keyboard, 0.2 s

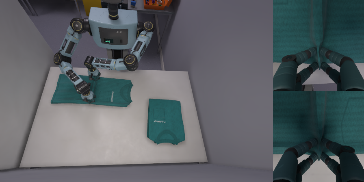R -279 1015 394, 0 100 0, 100 0 -6, 2, tips 18 -8 131, 19 11 131, -19 10 132, -19 -8 131. L -266 1016 599, 0 100 0, -100 0 6, 2, tips 19 8 130, 19 -10 130, -19 -7 131, -19 11 130. Base. Camera 1056, 8 90 43, 100 -9 0

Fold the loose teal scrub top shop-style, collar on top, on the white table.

R> r16 x2 L> r17 x2
